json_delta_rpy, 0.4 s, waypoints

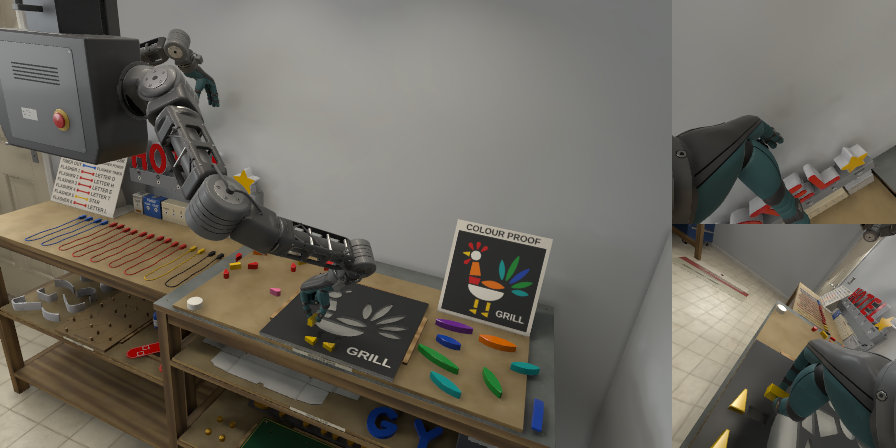R 132 -593 69, 2 1 -100, 13 99 1, 3, tips 15 33 124, 16 57 125, 6 44 63, -10 42 56. L 541 61 481, 0 0 -100, -100 0 0, 96, tips 15 12 123, 21 -106 124, 4 -106 125, -13 -107 122. Base. Camera -759 -1003 737, 85 35 -38, 41 -91 7

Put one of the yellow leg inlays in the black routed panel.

{"right": {"position": {"x": -8.5, "y": -23.0, "z": -17.2}, "rotation": {"roll": -0.2, "pitch": 0.6, "yaw": 7.8}, "grip": 0.00, "thumb": {"thumb_x": 1.0, "thumb_y": 9.5, "thumb_z": -2.5}, "index": {"index_x": 1.0, "index_y": -9.1, "index_z": -3.0}, "middle": {"middle_x": -0.1, "middle_y": -0.1, "middle_z": -0.4}, "ring": {"ring_x": 0.0, "ring_y": 0.1, "ring_z": -0.1}}, "left": {"position": {"x": 0.2, "y": 0.3, "z": 0.1}}, "base": {"forward": 0.1, "left": 0.1, "turn_left": 0.0}}
